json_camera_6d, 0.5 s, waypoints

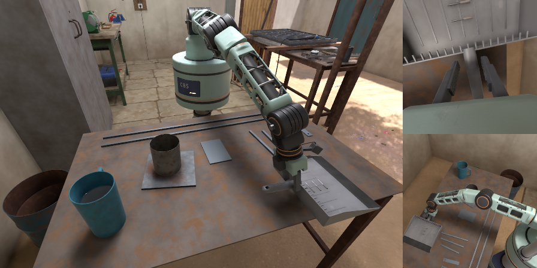R 281 157 609, 28 83 48, 26 42 -87, 40. Camera 519, 0 -82 -57
{"arm": {"position": [0.281, 0.157, 0.609], "rotation": [0.924, -0.370, 0.100, 0.262, 0.420, -0.869], "gripper": 0.040}}

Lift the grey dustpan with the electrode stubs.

{"arm": {"position": [0.297, 0.187, 0.621], "rotation": [0.920, -0.377, 0.110, 0.268, 0.397, -0.878], "gripper": 0.040}}
